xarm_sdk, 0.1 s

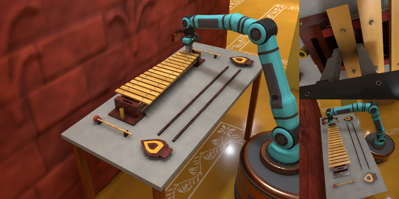R 617 -590 862, 0 0 -100, 50 86 0, 29. Base. Camera 643 1367 1800, 11 -82 -56, -99 -10 -5
arm.set_servo_cartesian([617.4, -589.5, 862.2, 179.9, 0.0, 149.8])
arm.set_gripper_position(223)
base.move(0.0, 0.0, 0.0)

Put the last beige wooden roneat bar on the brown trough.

arm.set_servo_cartesian([617.1, -590.1, 860.5, 179.8, 0.0, 149.8])
arm.set_gripper_position(300)
base.move(0.2, 0.1, 0.0)
